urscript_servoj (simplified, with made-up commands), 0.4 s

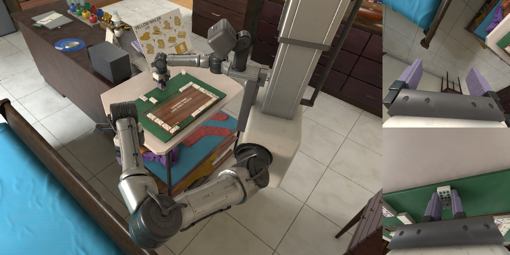R joints 76 46 -80 62 82 -85 40, 637 -428 28, 0 1 -100, -42 -91 -1, 23. L joints 125 57 -103 113 114 -98 56, 438 281 303, 0 0 -100, 0 -100 0, 94. Torso joints 233. Base. Camera 90 761 1010, 20 -67 -72, -95 -31 3
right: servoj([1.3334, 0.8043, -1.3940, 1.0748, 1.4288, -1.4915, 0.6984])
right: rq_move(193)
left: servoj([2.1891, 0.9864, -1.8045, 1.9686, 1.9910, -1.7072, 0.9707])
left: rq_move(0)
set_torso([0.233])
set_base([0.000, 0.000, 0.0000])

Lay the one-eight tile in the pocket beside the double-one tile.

right: servoj([1.3550, 0.8321, -1.3839, 1.1427, 1.4328, -1.5296, 0.6932])
right: rq_move(207)
left: servoj([2.1893, 0.9872, -1.8045, 1.9698, 1.9913, -1.7075, 0.9712])
set_base([0.000, 0.000, 0.0001])
